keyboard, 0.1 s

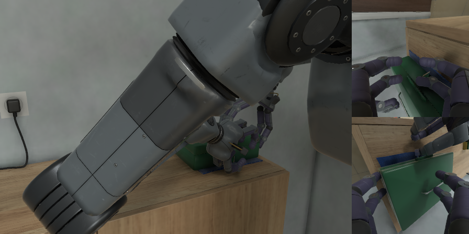R 217 364 1021, -50 83 -24, -81 -55 -22, 124, tips 22 -76 175, 22 68 176, -22 68 176, -22 -71 175. L 211 392 924, 60 53 60, -52 83 -22, 34, tips 22 27 156, 22 -26 156, -22 -26 156, -22 21 150. Camera 450, 0 29 96, 100 0 0

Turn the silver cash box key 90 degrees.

R> a1 s1 x13 thumb 0 2 0 L> d3 f3 w1 j1 ring 0 1 1
